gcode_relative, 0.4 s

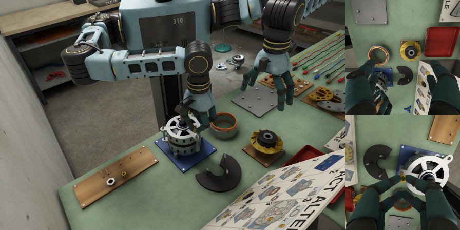R 431 46 142, 0 0 -100, -74 -67 0, 6, tips 18 -10 129, 19 12 130, -19 4 128, -19 -5 128. L 423 241 220, 0 0 -100, 87 49 0, 110, tips 19 63 131, 19 -63 131, -19 -63 131, -19 63 132. Base. Camera 917 -51 611, -76 3 -65, 11 99 -9

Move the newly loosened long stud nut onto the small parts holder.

T1 G91 G1 X-1.6 Y-82.0 Z38.2 A0.1 B-0.1 C24.1 S0.0
T2 G91 G1 X0.0 Y0.0 Z0.0 A0.0 B0.0 C0.0 S109.8
